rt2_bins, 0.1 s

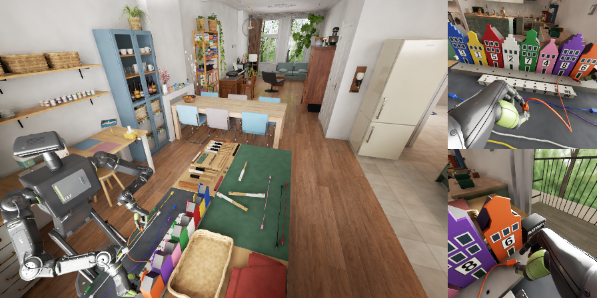R 694 -150 66, 44 42 -80, 66 -75 -3, 10, tips 15 29 125, 15 65 125, 6 43 74, -10 40 65, -21 39 59. L 468 78 95, 33 -54 -78, -85 -53 1, 1, tips 15 -37 124, 16 -60 126, 7 -45 63, -10 -43 56, -22 -42 50. Base. Camera 1247 -374 1077, -37 78 -51, 91 42 -2

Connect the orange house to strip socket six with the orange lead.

0 128 128 130 128 128 128 228 128 128 128 128 128 128 128 128 128 128 128 128 128 128 128 128 128 128 128 128 128 255 128 128 128 128 128 128 128 128 128 128 128 128 128 128 128 128 128 128
